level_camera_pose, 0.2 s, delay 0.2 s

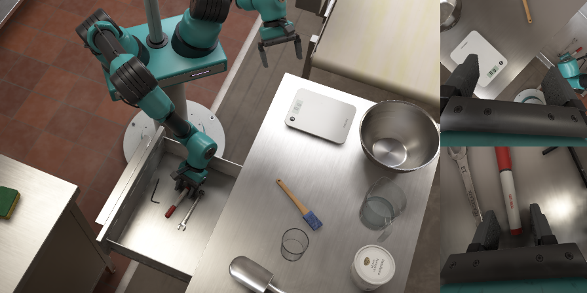R -128 1753 782, -35 79 -50, -82 0 57, 46. L 184 1272 999, 22 74 -64, -97 11 -21, 94. Camera 1774, 0 88 48, 100 0 0
R468938446465579450418500557046 L546818500522574436403511479094

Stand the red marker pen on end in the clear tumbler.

R468938446465579450418500557006
